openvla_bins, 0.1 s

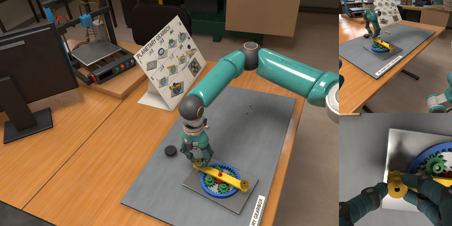R 95 160 972, 14 74 66, 89 19 -41, 15, tips 0 -17 145, 12 16 146, -12 16 147. L 307 347 493, -14 -41 90, 98 -16 8, 126, tips 0 75 145, 12 -74 147, -12 -74 147. Base. Camera 1575, -12 -75 -65

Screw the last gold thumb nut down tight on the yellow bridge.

128 128 128 134 159 156 2 128 127 128 128 128 128 128 128 128 128 128 128 128 128 128 255 128 128 128 128 128 128 128 128 128 128 128 128
